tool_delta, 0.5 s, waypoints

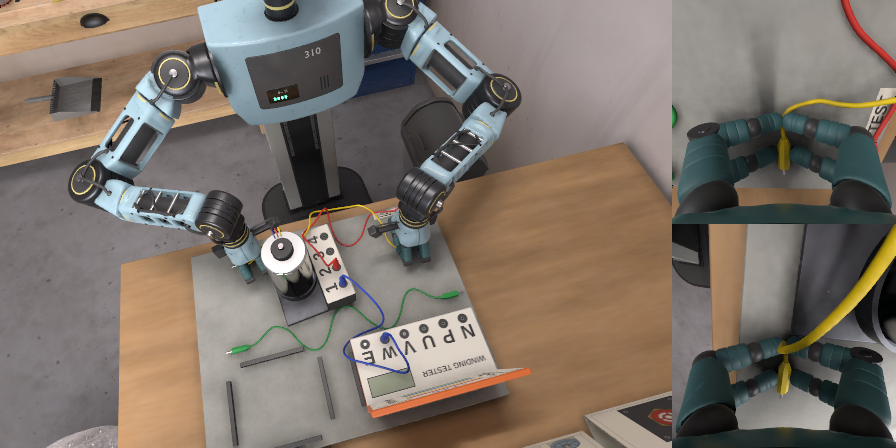R -240 839 366, 4 100 2, 45 0 -89, 0, tips 19 -7 110, 19 9 110, -19 13 108, -19 -14 108. L 98 839 392, -4 100 -1, -26 0 97, 0, tips 19 6 110, 19 -8 110, -19 -13 108, -19 14 108. Base. Camera 848, -6 88 48, 100 7 0

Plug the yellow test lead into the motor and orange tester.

R500500503500500500500t500512488i500481483m500482485r500518485 L500500503500500500500t500487487i500519481m500518486r500481485 B500500500
